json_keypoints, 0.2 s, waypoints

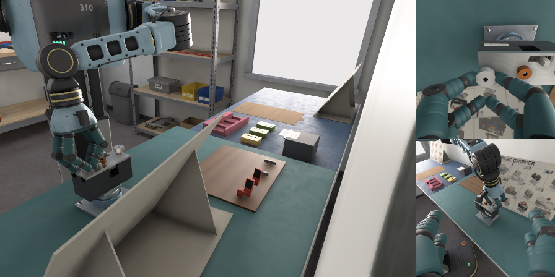R 325 -302 351, 30 83 -48, 93 -37 -6, 112, tips 19 -66 131, 19 66 131, -19 66 131, -19 -66 131. L 455 -82 141, 20 6 -98, -40 92 -2, 19, tips 19 18 131, 19 -18 132, -19 -7 127, -19 7 127. Base. Camera 1032 -160 460, -74 52 -42, 56 83 4
{"right": {"points": [289.6, -401.4, 408.6, 264.3, -277.9, 355.3, 386.5, -326.5, 347.5], "thumb": [18.6, -65.8, 131.2], "index": [18.6, 65.7, 131.2], "middle": [-18.6, 65.7, 131.2], "ring": [-18.6, -65.7, 131.2]}, "left": {"points": [431.7, -89.6, 258.6, 447.4, -64.0, 140.7, 463.0, -100.1, 141.5], "thumb": [18.7, 17.7, 130.7], "index": [18.6, -17.9, 131.7], "middle": [-18.6, -6.8, 127.3], "ring": [-18.6, 6.7, 127.0]}, "base": [0.0, 0.0, 0.000]}

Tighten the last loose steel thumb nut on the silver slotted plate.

{"right": {"points": [289.2, -401.6, 408.7, 264.1, -278.1, 355.2, 386.2, -326.7, 347.6]}, "left": {"points": [431.6, -89.3, 258.9, 449.9, -70.4, 141.2, 459.9, -93.1, 141.7], "thumb": [18.7, 11.7, 128.7], "index": [18.6, -5.9, 126.7], "middle": [-18.6, -4.4, 126.2], "ring": [-18.6, 4.5, 125.8]}}
